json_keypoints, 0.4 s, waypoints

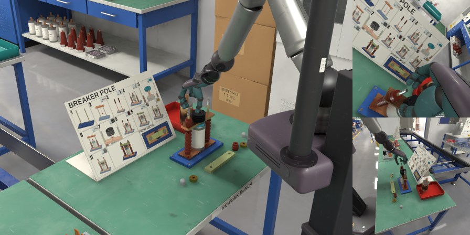R 529 147 1023, 0 0 -100, 91 42 0, 39, tips 15 20 124, 24 74 125, 6 74 125, -10 40 66, -22 39 59. Camera -733 795 1756, 80 -37 -48, -42 -91 1
{"arm": {"points": [528.7, 146.9, 1143.2, 502.2, 134.7, 1023.2, 555.8, 159.4, 1023.3], "thumb": [15.4, 19.8, 124.4], "index": [23.8, 73.5, 125.1], "middle": [6.1, 74.0, 125.3], "ring": [-9.8, 40.1, 65.7], "little": [-21.6, 39.4, 59.3]}}

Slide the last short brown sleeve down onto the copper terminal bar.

{"arm": {"points": [522.6, 62.0, 1153.2, 495.8, 49.3, 1033.2, 549.7, 74.3, 1033.3], "thumb": [15.4, 19.9, 124.5], "middle": [6.0, 73.9, 125.3], "ring": [-9.9, 40.1, 65.8], "little": [-21.4, 39.5, 59.4]}}
